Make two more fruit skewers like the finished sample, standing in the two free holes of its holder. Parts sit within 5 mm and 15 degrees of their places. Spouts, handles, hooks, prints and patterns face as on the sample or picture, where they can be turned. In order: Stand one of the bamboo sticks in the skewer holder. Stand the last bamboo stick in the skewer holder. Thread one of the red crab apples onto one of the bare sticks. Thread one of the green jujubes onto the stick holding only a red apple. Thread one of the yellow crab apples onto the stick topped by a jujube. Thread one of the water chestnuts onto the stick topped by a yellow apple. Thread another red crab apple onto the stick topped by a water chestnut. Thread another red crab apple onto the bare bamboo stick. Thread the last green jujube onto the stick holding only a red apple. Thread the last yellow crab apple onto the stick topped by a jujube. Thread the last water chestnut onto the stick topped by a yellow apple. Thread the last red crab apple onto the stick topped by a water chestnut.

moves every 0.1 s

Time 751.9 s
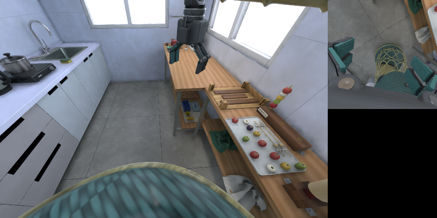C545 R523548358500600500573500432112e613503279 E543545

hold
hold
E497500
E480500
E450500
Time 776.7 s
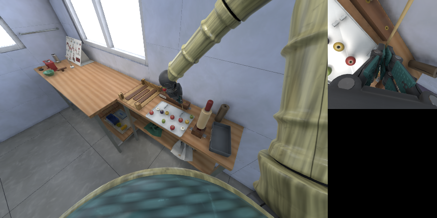C546 R528622392539585534592463486003e565478327 E494546

R513502519515510504500
R513502520515509504500
R514502521516509504500
R513503521516510504500
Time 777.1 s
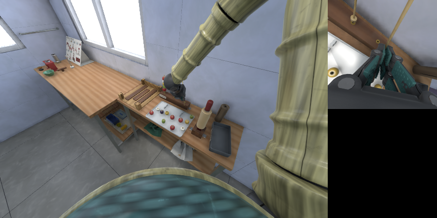C546 R534623401540579547591475466003e560478327 E494546

R512503520516510504500
R510504518516510504500
R507506514516510504500
R504507510515509504500
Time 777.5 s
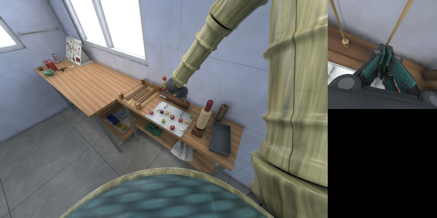C546 R539625409543569558585491448003e556481331 E494546

R502506506511506503500
R500503503506504502500
hold
hold
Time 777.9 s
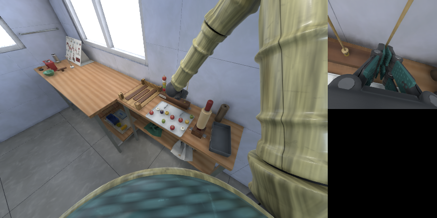C546 R539627410545564562581500442003e555484334 E494546

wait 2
R499501499
R499503499
R500506499
R501508500
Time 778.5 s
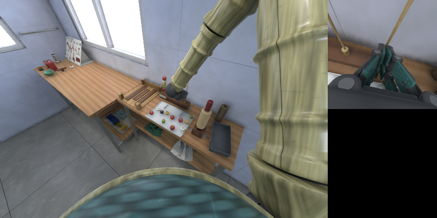C546 R539628410545564562582499442003e554485335 E494546

R501508500501500500500
R500505500
R499503499
hold
